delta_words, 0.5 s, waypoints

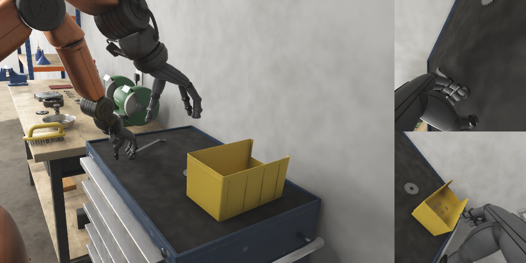R -42 189 616, 0 100 0, 84 0 54, 81, tips 13 -10 103, 18 89 104, 3 90 105, -11 90 102. L -214 436 937, -17 98 14, -70 -2 -71, 37, tips 12 -15 104, 18 -64 105, 3 -64 105, -10 -65 102. Camera 455, 2 34 94, 100 -6 0

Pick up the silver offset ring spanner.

R right 0 L down 8 away 10t500500500i500501500m500501499r500500500
